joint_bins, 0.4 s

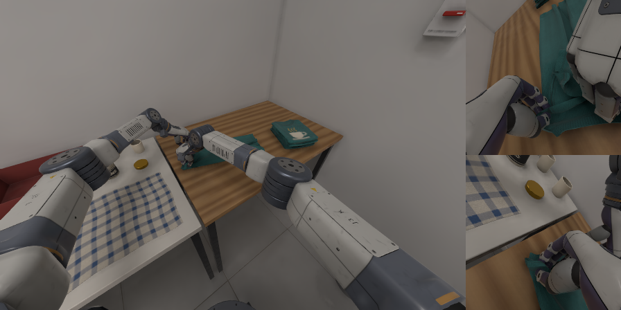R joints 76 -20 -82 35 79 -49 -17, 610 263 16, 6 1 -100, 38 92 3, 2, tips 16 43 122, 20 60 125, 4 59 125, -12 57 122, -28 58 110. L joints 76 36 -76 40 109 -59 -54, 730 317 17, 2 -2 -100, -67 74 -3, 0, tips 16 -45 122, 22 -59 125, 4 -59 124, -12 -56 122, -28 -58 109. Torso joints 625. Base. Head 6 42. Camera 132 8 524, 74 8 -67, 10 -99 0

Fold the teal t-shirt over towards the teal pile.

133 130 127 136 128 124 135 0 128 129 128 128 128 128 128 127 128 128 127 127 128 128 128 136 132 116 135 136 129 133 0 128 128 128 128 128 128 128 128 128 128 128 128 128 128 128 128 128 128 128 128 128
